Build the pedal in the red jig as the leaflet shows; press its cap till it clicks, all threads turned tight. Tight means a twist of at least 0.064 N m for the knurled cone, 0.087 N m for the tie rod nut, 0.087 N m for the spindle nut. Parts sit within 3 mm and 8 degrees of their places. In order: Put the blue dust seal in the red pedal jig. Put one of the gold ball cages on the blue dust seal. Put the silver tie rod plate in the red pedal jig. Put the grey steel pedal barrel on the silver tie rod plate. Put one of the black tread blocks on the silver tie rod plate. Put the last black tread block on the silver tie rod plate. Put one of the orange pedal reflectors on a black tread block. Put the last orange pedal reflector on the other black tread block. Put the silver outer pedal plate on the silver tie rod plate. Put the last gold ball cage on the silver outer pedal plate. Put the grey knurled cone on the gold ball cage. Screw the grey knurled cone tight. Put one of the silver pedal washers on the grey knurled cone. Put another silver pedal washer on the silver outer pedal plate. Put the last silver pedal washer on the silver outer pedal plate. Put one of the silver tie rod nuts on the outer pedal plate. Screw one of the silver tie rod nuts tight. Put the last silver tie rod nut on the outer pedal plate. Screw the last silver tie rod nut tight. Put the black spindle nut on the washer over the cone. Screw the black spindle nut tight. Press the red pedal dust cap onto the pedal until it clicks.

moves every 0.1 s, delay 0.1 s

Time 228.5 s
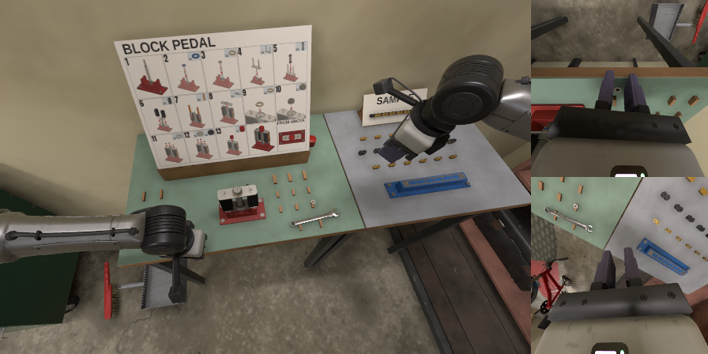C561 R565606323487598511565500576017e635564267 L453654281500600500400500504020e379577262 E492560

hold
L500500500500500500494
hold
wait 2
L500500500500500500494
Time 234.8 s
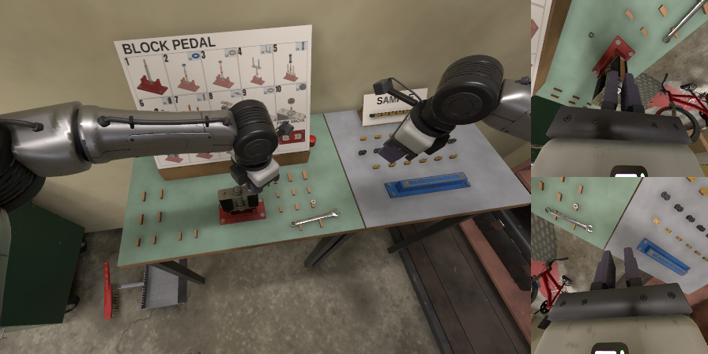C561 R565606323487598511565500576017e635564267 L494622311500600500553500415009e419555283 E492560

L501500492500558500500e497505500
L500500492500558500500e497505500
L498500492500558500500e494505499
L496500493499558500500e494505499
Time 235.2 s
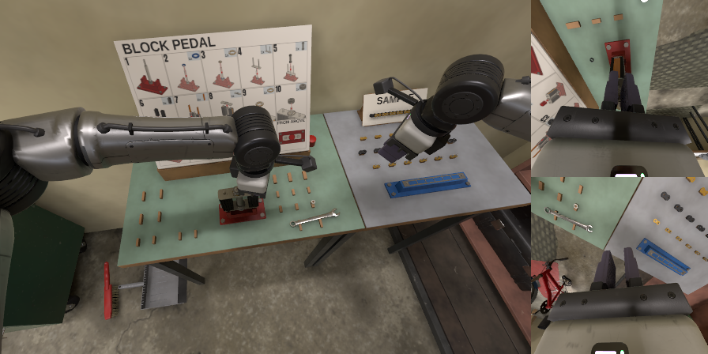C561 R565606323487598511565500576017e635564267 L494622308500600501472501404009e418557283 E492560

L495500493500558500500e492504498
L493500495500558500500e492505498
L493500496500554501510e493503498
L495500498500535501506
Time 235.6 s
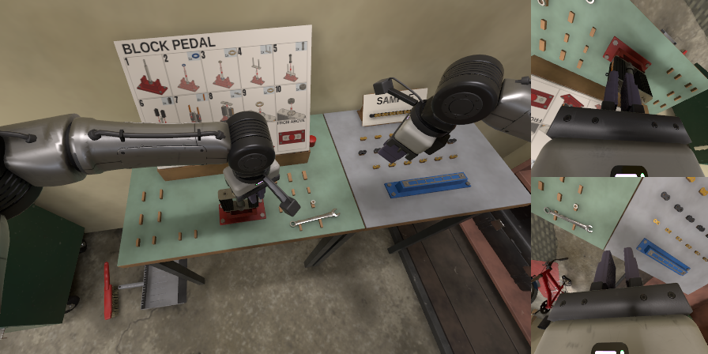C561 R565606323487598511565500576017e635564267 L492622305501600500410501457009e415559283 E492560

hold
hold
hold
hold
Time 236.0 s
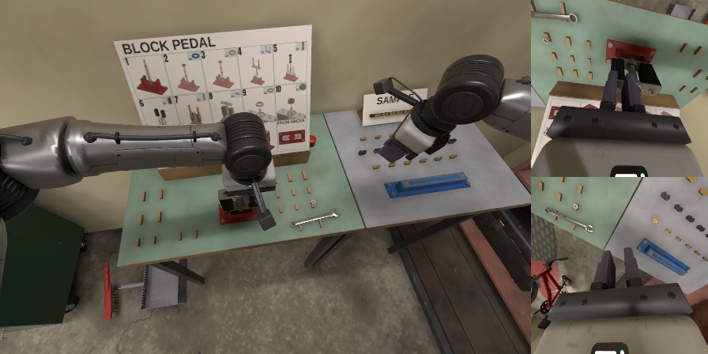C561 R565606323487598511565500576017e635564267 L491622305500600500401500486015e414560282 E492560

L501500500500496500500
L503500501500475500500
L506500503500452500500e507497502
L506500504500440500500e508495502
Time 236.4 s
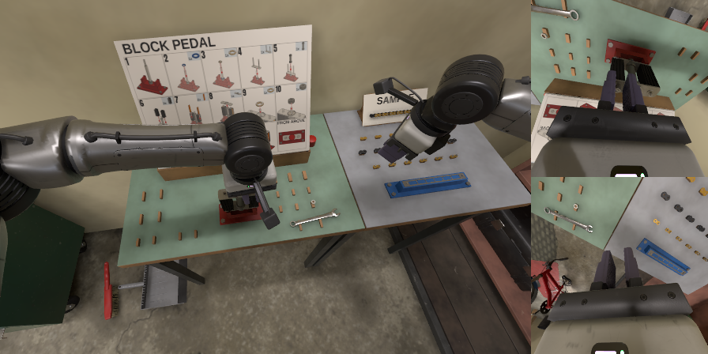C561 R565606323487598511565500576017e635564267 L491622305500600500404500472015e414560282 E492560

L506500506500438500500e508495502
L504500507500438499500e506495501
L503500508500438499500e506495501
L500500508500438500500e503495500
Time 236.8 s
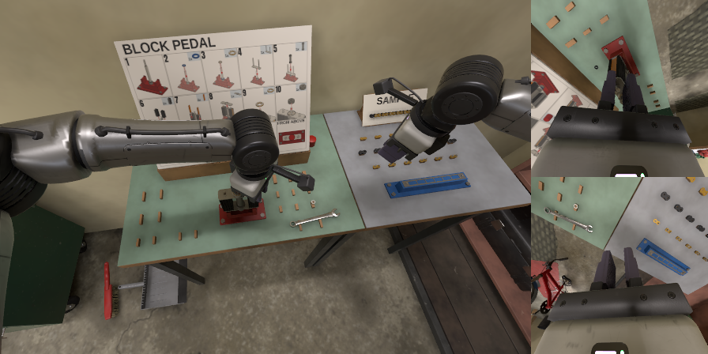C561 R565606323487598511565500576017e635564267 L494622307500600500460500409015e417558283 E492560

L499500508500438500500e503494500
L498500508500438500500e503495500
L496499507500438500500e501493499
L494500506500438500500e500494499
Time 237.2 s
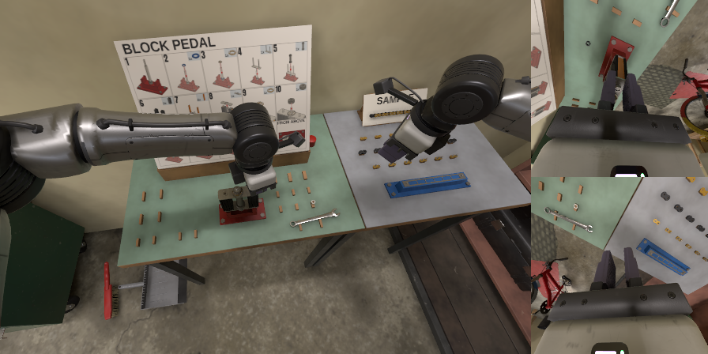C561 R565606323487598511565500576017e635564267 L494622311500600500546500411015e419555283 E492560

L493500504500438500500e498493498
L493500503500438500500e498493498
L493500502500442500493e496492497
L495500501500462500500
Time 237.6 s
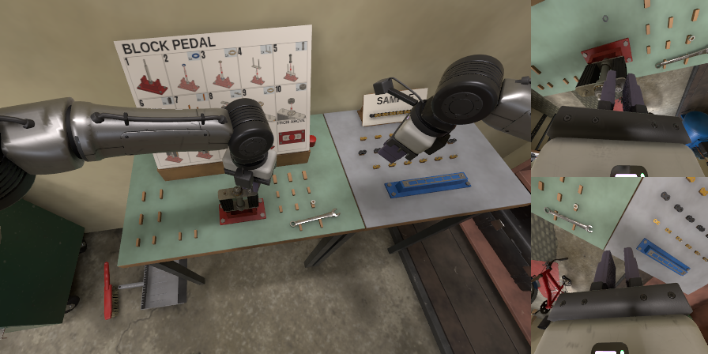C561 R565606323487598511565500576017e635564267 L491622313500600500598500481015e418552282 E492560

L498500500
hold
hold
hold
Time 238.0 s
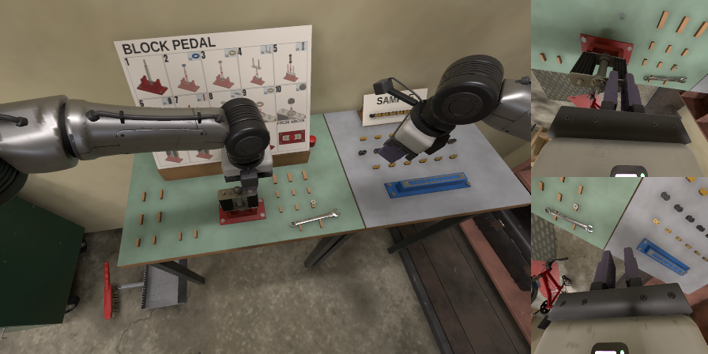C561 R565606323487598511565500576017e635564267 L490622313500600500599500514010e418551282 E492560

L500500500500504500500
L503500499500525500500
L506500499500548500500e502506502
L507500498500560500500e502507502
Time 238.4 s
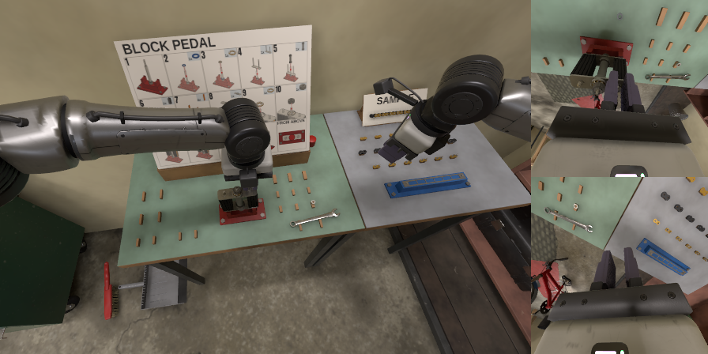C561 R565606323487598511565500576017e635564267 L490622313500600500600500500009e418552282 E492560

L507500496500562500500e503506502
L506500494500562500500e502508502
L504500493500562500500e499507501
L502500493500562500500e499506501
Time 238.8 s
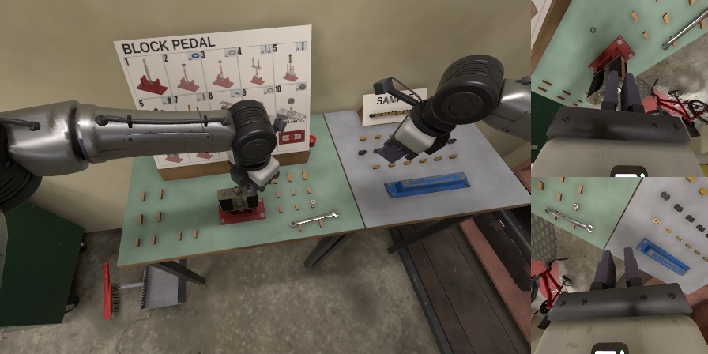C561 R565606323487598511565500576017e635564267 L493622311500600501564500423009e419555283 E492560

L501500492500562501500e497505500
L499500492500562501500e497506500
L497500493500562501500e495504499
L495500494500562500500e495504499
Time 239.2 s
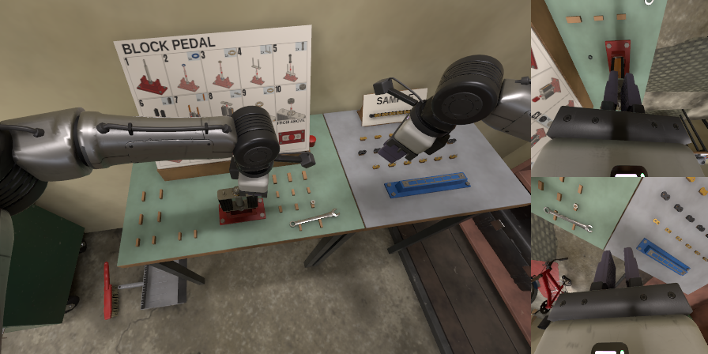C561 R565606323487598511565500576017e635564267 L494622308500600500480501402009e418557283 E492560

L494500494500562500500e491506498
L493500496500562500500e492505498
L493500497500558501506e493503498
L495500498500538501500
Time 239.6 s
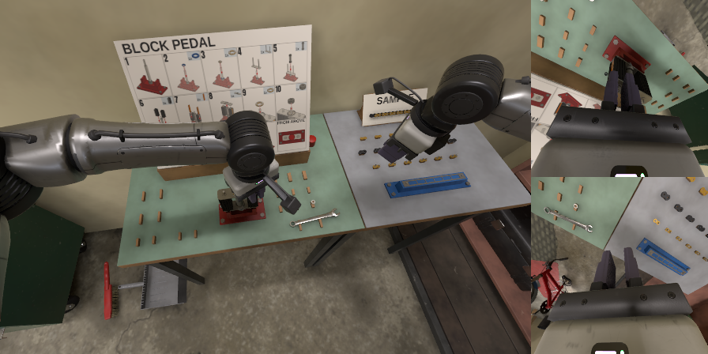C561 R565606323487598511565500576017e635564267 L492622306501600500411501454009e415559283 E492560

hold
L500500500500502500500
hold
hold
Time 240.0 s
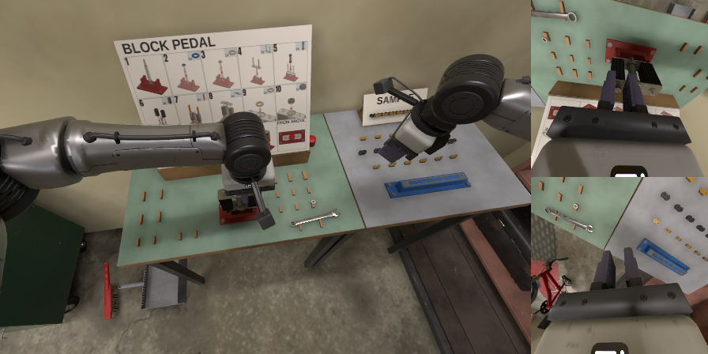C561 R565606323487598511565500576017e635564267 L491622305500600500401500486015e414560282 E492560

L500500501500496500500
L503500502500475500500
L506500502500452500500e507496502
L507500503500440500500e508494502
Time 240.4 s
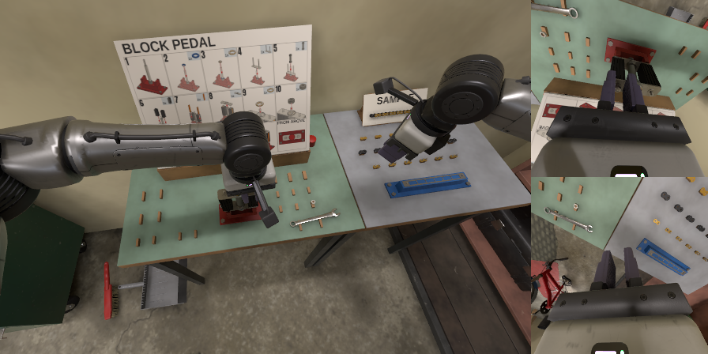C561 R565606323487598511565500576017e635564267 L491622306500600500404500473015e414560282 E492560

L506499505500438500500e508495502
L504500507500438500500e506495501
L503500508500438500500e506495501
L501500508500438500500e503494500
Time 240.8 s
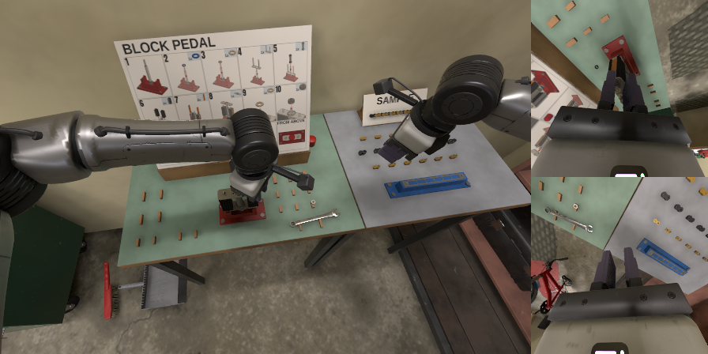C561 R565606323487598511565500576017e635564267 L494622308500600500459500409015e417558283 E492560

L499500507500438500500e503495500
L497500507500438500500e500495499
L496500507500438500500e500494499
L495499506500438500500e500493499
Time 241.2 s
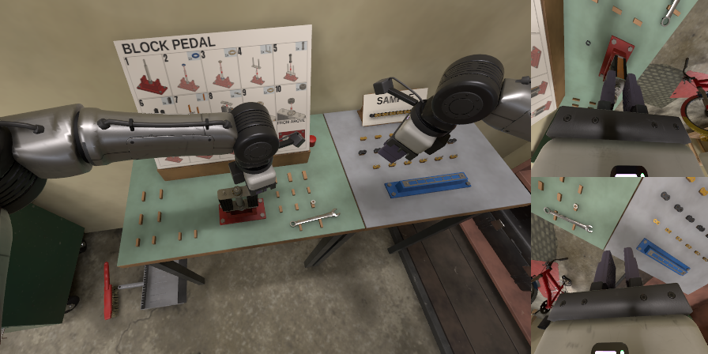C561 R565606323487598511565500576017e635564267 L493622311500600500546500411015e419556283 E492560

L494500504500438500500e498493498
L493500502501438500500e496492497
L492500501500442500492e496492497
L495500500500462500500
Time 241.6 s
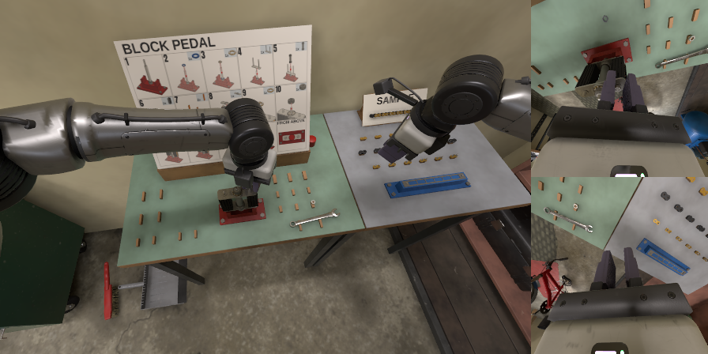C561 R565606323487598511565500576017e635564267 L491622313500600500598500481015e418553282 E492560

hold
hold
L501500500500504500500
L503500500500525500500
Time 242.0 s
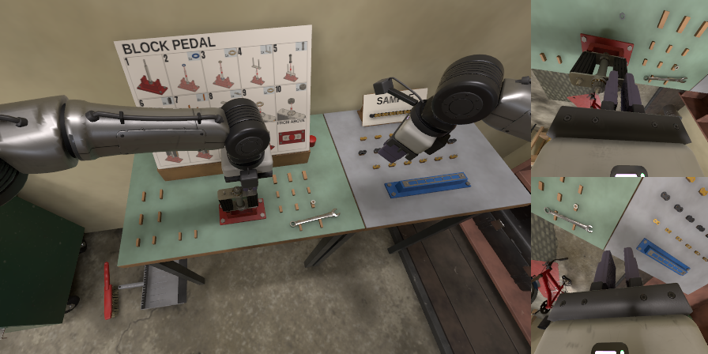C561 R565606323487598511565500576017e635564267 L490622313500600500599500514009e418551282 E492560

L506500500500548500500e502507502
L507500498500560500500e502507502
L507500496500562500500e502507502
L506500495500562500500e502507502
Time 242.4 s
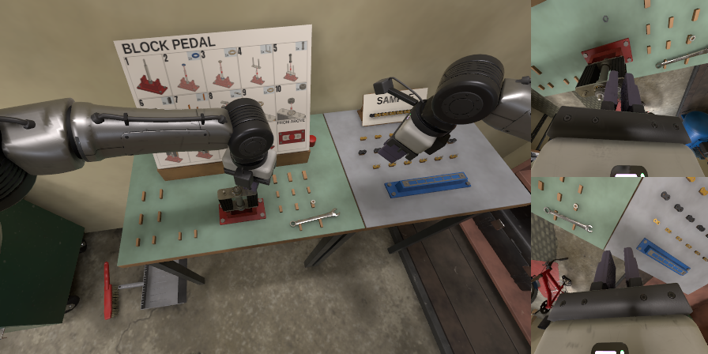C561 R565606323487598511565500576017e635564267 L492622312500600500591500459009e418554283 E492560

L505500494500562500500e500505501
L504500493500562500500e499507501
L502500493500563500500e497505500
L500500492500562500500
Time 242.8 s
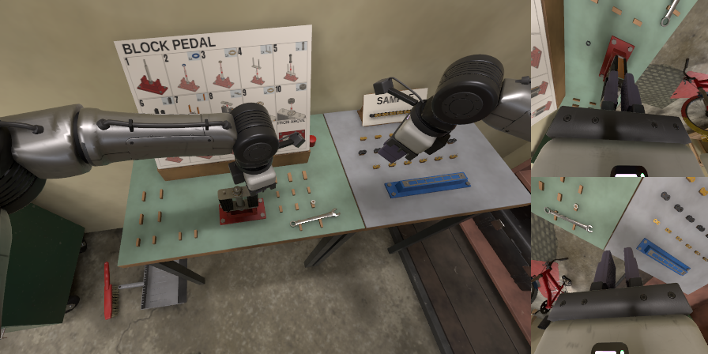C561 R565606323487598511565500576017e635564267 L494622310500600500525500403009e419557283 E492560

L498500492500562500500
L496500493500562500500e494506499
L495500494500562501500e493502498
L494500496500562501500e493502498
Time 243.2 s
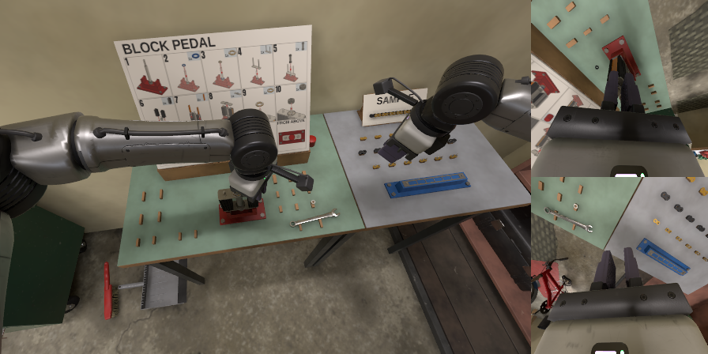C561 R565606323487598511565500576017e635564267 L493622307501600500440501420009e416559283 E492560

L493500497500558500506e493504498
L495500498500537500500
L498500499500515500500
hold
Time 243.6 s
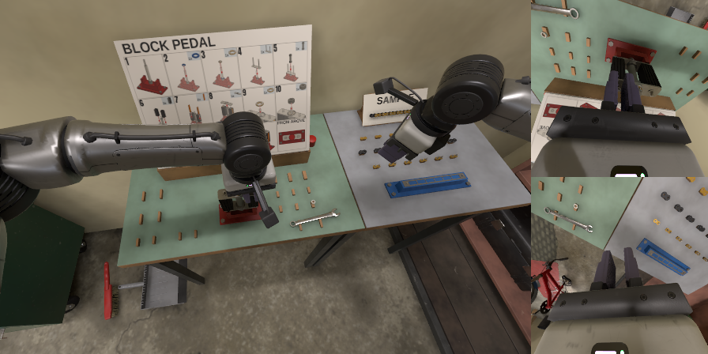C561 R565606323487598511565500576017e635564267 L491622305501600501401501484009e414560282 E492560

hold
hold
L503500502500475500500
L506499503500450500500e507496502
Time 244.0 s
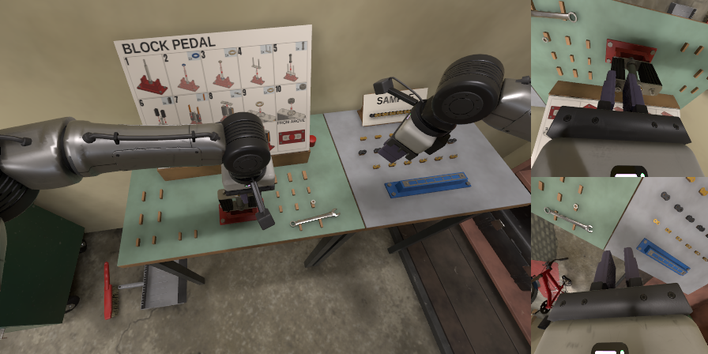C561 R565606323487598511565500576017e635564267 L491622305500600500401501484015e414560282 E492560

L507499504499438500500e508494502
L506500505500438500500e508495502
L504501506500438500500e508496502
L503500507500438500500e506495501
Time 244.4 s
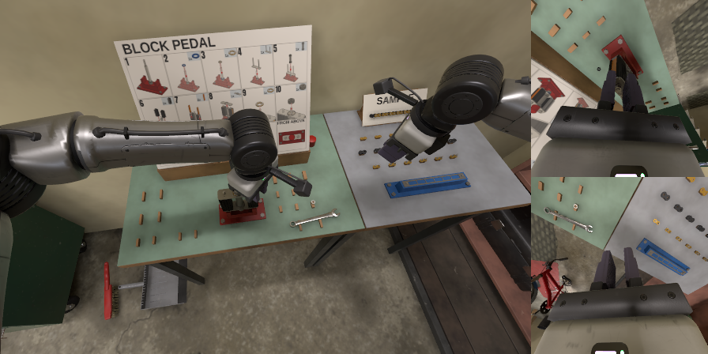C561 R565606323487598511565500576017e635564267 L493622307500600500449500414015e417559283 E492560

L501499508500438500500e506495501
L499500508500437500500e503495500
L497500507500438500500e500494499
L496500507500438500500e500494499
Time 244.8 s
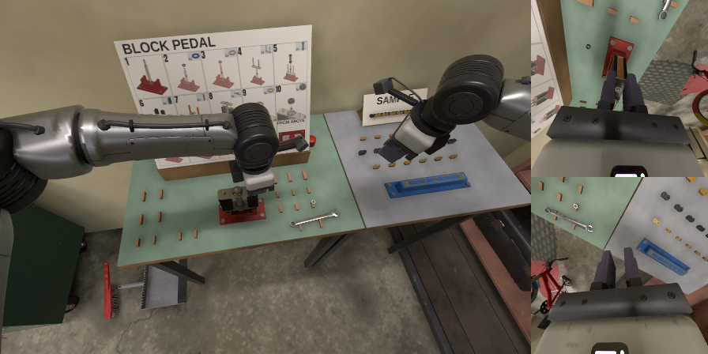C561 R565606323487598511565500576017e635564267 L494622310500600500536500407015e419556283 E492560

L495499506500438500500e500494499
L494500504500438500500e498493498
L493500502500438500500e496492497
L493500501500442500492e496492497
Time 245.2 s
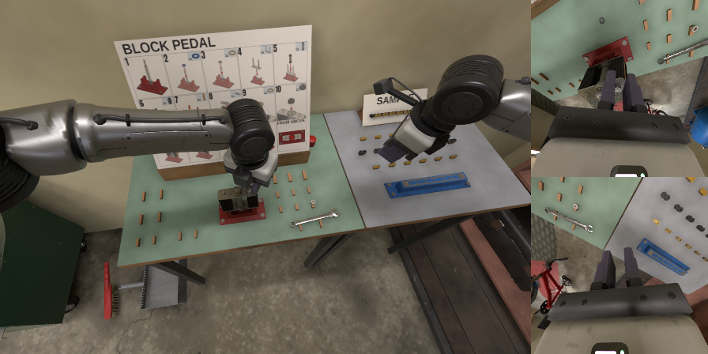C561 R565606323487598511565500576017e635564267 L491622312500600500595500470015e419554283 E492560

L495500500500462500500e497495498
Le498498499
hold
L500500501500500500500
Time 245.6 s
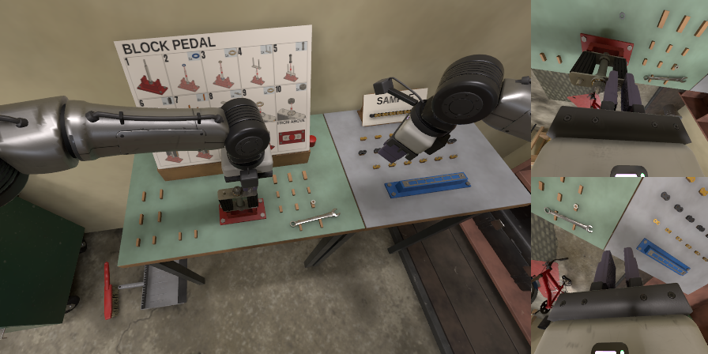C561 R565606323487598511565500576017e635564267 L490622313500600500599500514010e418552282 E492560

hold
L501500500500504500500
L503500500500525500500
L506500499500548500500e502506502
L507500498500560500500e503506502
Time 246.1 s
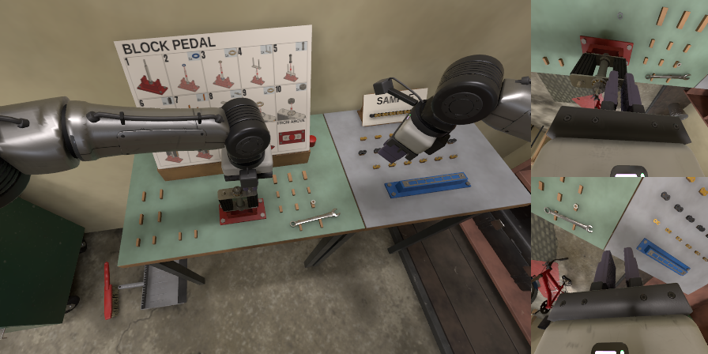C561 R565606323487598511565500576017e635564267 L490622313500600500600500500009e418553282 E492560

L507500496500562500500e503506502
L506501495500562500500e502508502
L505500494500562500500e500506501
L503500493500562500500e500506501
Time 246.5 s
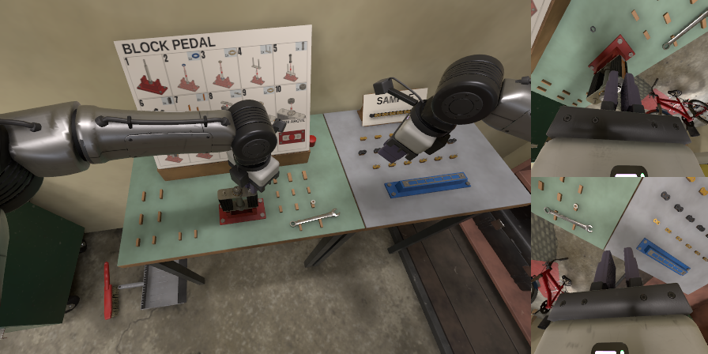C561 R565606323487598511565500576017e635564267 L493622311500600500564500423009e419555283 E492560

L502500493500562500500e497505500
L500500493500562500500e497505500
L498500492500562500500e494505499
L496500493500563500500e494506499
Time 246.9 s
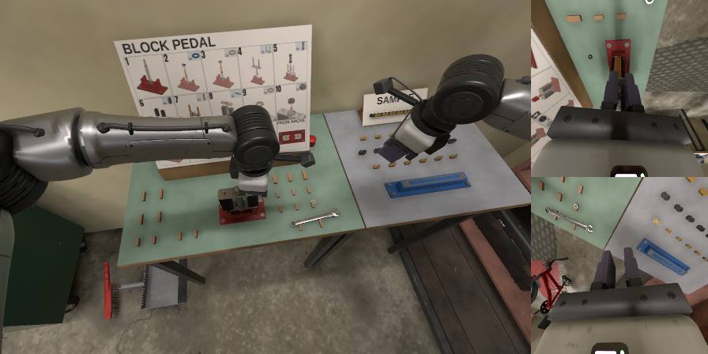C561 R565606323487598511565500576017e635564267 L494622308500600500480500402009e418558283 E492560

L495500494500563500500e492504498
L494500496500562500500e492504498
L493500497500558500506e493503498
L495500498500537500500
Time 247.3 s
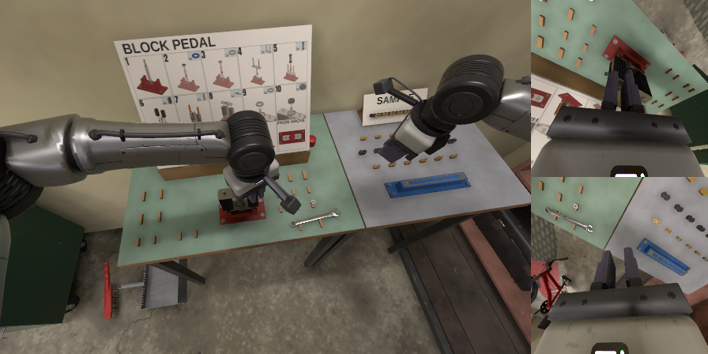C561 R565606323487598511565500576017e635564267 L492622306500600500411500455009e415560283 E492560

L498500499500514500500
hold
L500500500
hold
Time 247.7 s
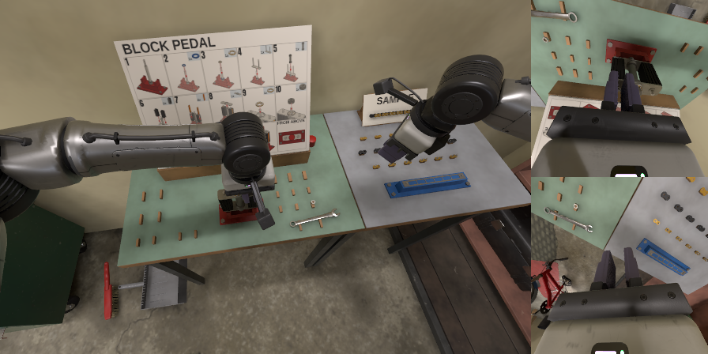C561 R565606323487598511565500576017e635564267 L491622305501600500401501486009e413560282 E492560

hold
hold
L501500500500496500500
L503500501500475500500
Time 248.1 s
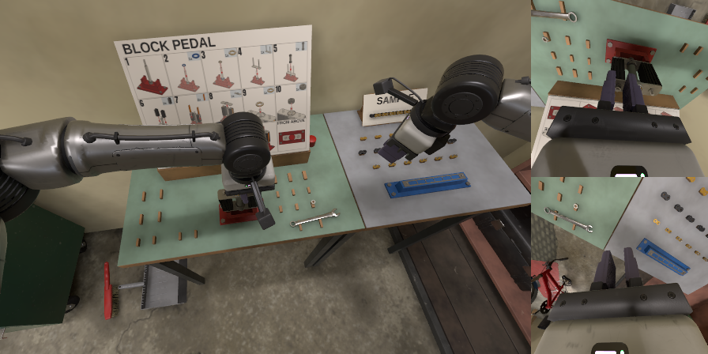C561 R565606323487598511565500576017e635564267 L491622305500600500401500486015e414560282 E492560

L506500503500453500500
L506500505500441500500e508495502
L506500505500438500500e509493502
L504499506500438500500e509494502
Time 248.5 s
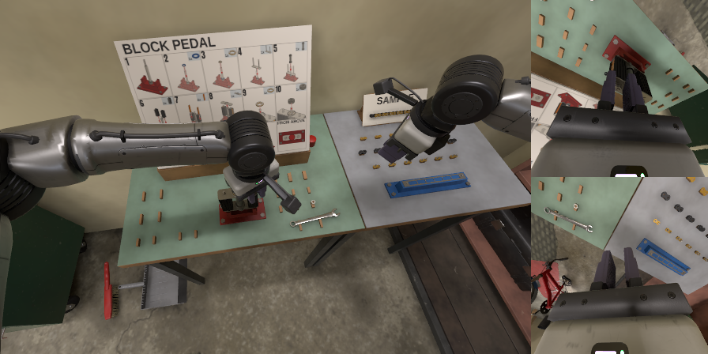C561 R565606323487598511565500576017e635564267 L493622306500600500424500435015e416560283 E492560

L503500507500438500500e506495501
L501500508500437500500e503495500
L499500508500437500500e503495500
L497499508500438500500e503494500
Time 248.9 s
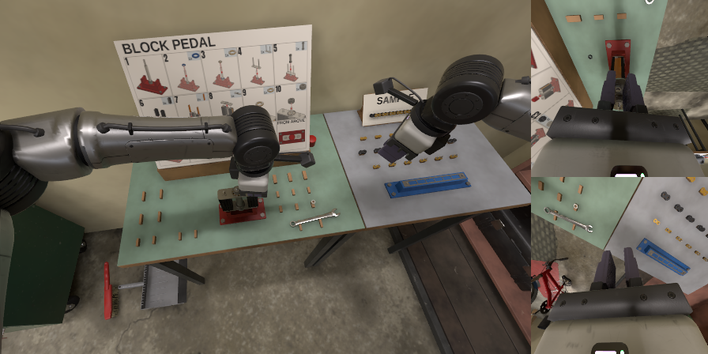C561 R565606323487598511565500576017e635564267 L494622309500600500503500400015e418557283 E492560

L496500507500438500500e500494499
L495500505500438500500e500494499
L494500504500438500500e498493498
L493500503500438500500e496492497
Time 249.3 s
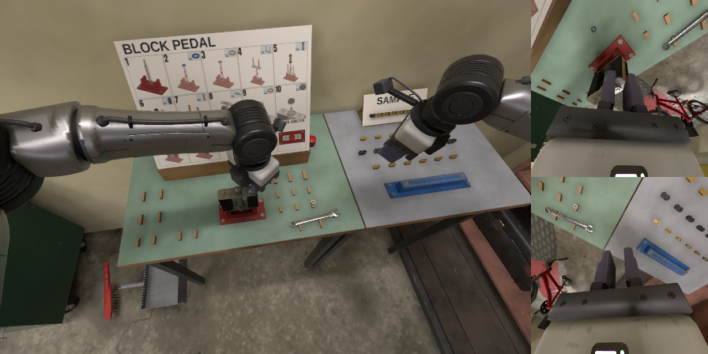C561 R565606323487598511565500576017e635564267 L492622312500600500580500440015e419555283 E492560

L492500501500442500492e496492497
L495500500500463500500
L498499500500486500500
L500500500
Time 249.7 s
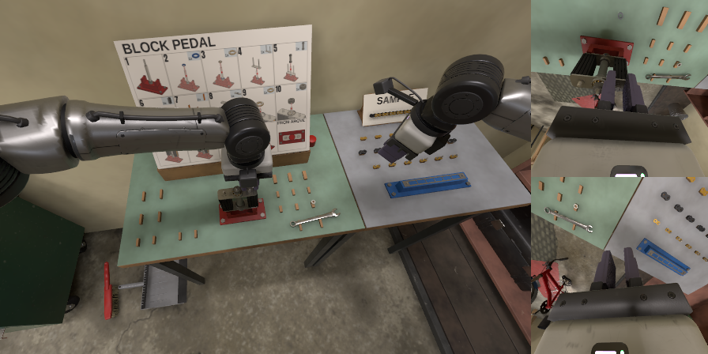C561 R565606323487598511565500576017e635564267 L490622313500600500599500512013e418552282 E492560

L500500500500500500500
hold
L500501500500504500500
L503501500500521500500
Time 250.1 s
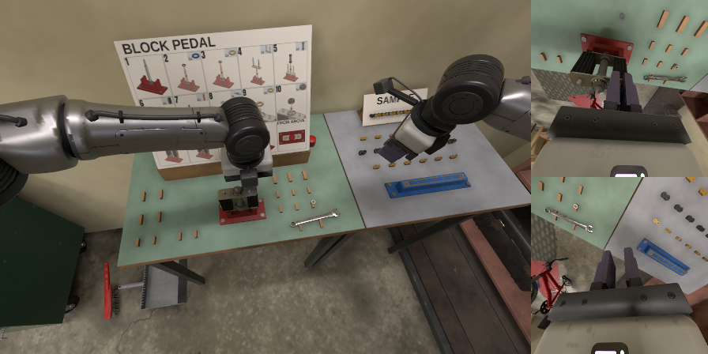C561 R565606323487598511565500576017e635564267 L490621313500600500599500514005e418552282 E492560

L503501499500523500500
hold
hold
L500500500500500500510
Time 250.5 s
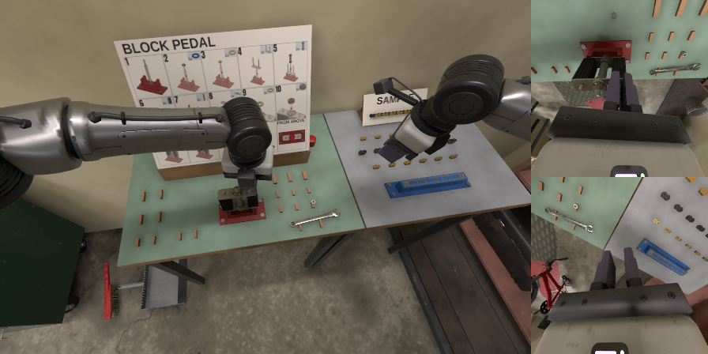C561 R565606323487598511565500576017e635564267 L491621313500600500600500492005e418553282 E492560

hold
hold
hold
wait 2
L500500500500499500500
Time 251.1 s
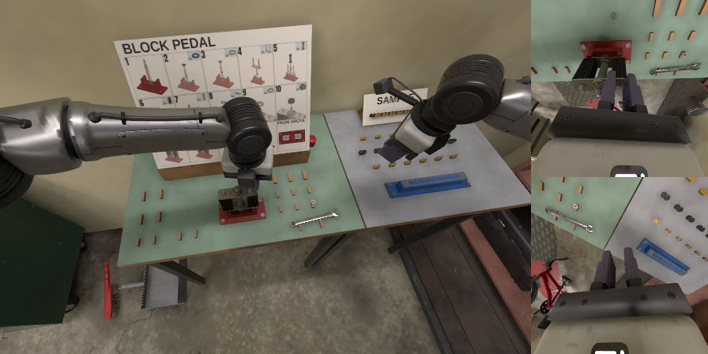C561 R565606323487598511565500576017e635564267 L491621313500600500600500492015e418553282 E492560

L499501500500490500500
L497503500500480500493
L497503500500482500500
L499501500500491500500
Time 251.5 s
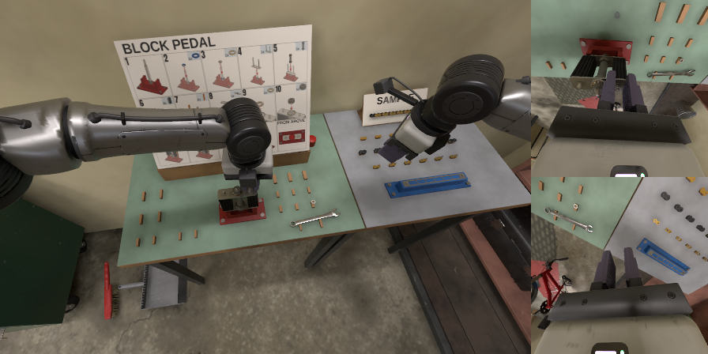C561 R565606323487598511565500576017e635564267 L490622313500600500600500506015e418553282 E492560

hold
hold
hold
L500500500500502500500
